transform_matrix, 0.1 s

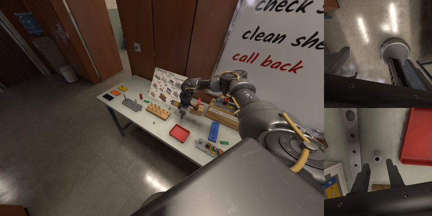R 536 -442 84, 0 0 -100, -67 74 0, 33. L 467 429 469, 0 0 -100, 0 -100 0, 110. Base. Head -28 46. Camera 121 -37 747, 61 -33 -72, -47 -88 0
right matrix: -0.744 -0.668 0.002 0.536 -0.668 0.744 -0.001 -0.442 -0.001 -0.002 -1.000 0.084; gripper: 0.033
left matrix: 1.000 0.001 0.000 0.467 0.001 -1.000 0.000 0.429 0.000 0.000 -1.000 0.469; gripper: 0.110
base: 0.000 0.000 0.000
head: -0.487 0.801

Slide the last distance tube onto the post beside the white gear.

right matrix: -0.745 -0.667 0.001 0.537 -0.667 0.745 0.000 -0.444 -0.001 -0.001 -1.000 0.068
